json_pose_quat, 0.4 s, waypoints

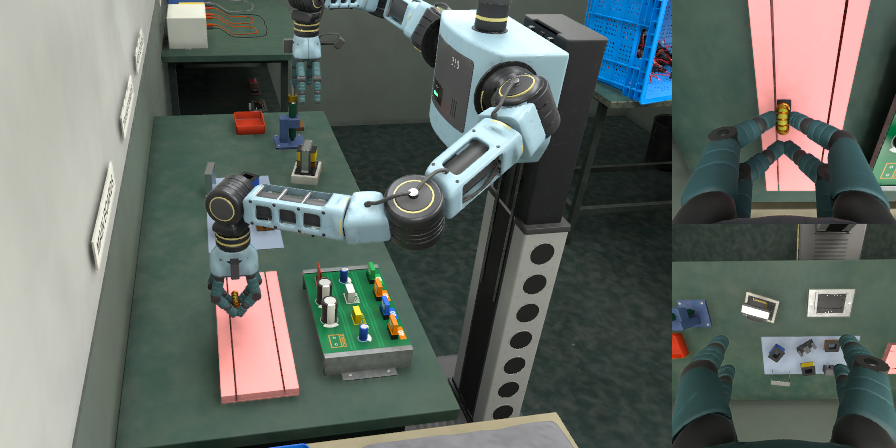R 361 -323 277, 0 0 -100, 0 100 0, 112, tips 19 -66 131, 19 66 131, -19 66 131, -19 -66 131. L 569 233 72, 0 0 -100, -100 1 0, 7, tips 18 10 130, 19 -12 130, -19 -5 130, -19 5 130. Base. Camera 596 1181 826, -18 -83 -52, -98 19 4
{"right": {"position": [0.361, -0.323, 0.277], "rotation": [0.002, 0.000, -1.000, -0.001], "gripper": 0.112, "thumb": [0.019, -0.066, 0.131], "index": [0.019, 0.066, 0.131], "middle": [-0.019, 0.066, 0.131], "ring": [-0.019, -0.066, 0.131]}, "left": {"position": [0.569, 0.233, 0.072], "rotation": [0.001, 0.702, -0.712, 0.001], "gripper": 0.007, "thumb": [0.018, 0.010, 0.130], "index": [0.019, -0.012, 0.130], "middle": [-0.019, -0.005, 0.130], "ring": [-0.019, 0.005, 0.130]}, "base": [0.000, 0.000, 0.000]}

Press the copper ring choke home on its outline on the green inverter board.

{"right": {"position": [0.360, -0.322, 0.277]}, "left": {"position": [0.441, 0.315, 0.082], "rotation": [-0.003, 0.705, -0.709, 0.012], "gripper": 0.000, "thumb": [0.018, -0.007, 0.121], "index": [0.019, 0.015, 0.115], "middle": [-0.019, 0.021, 0.113], "ring": [-0.019, -0.020, 0.113]}}
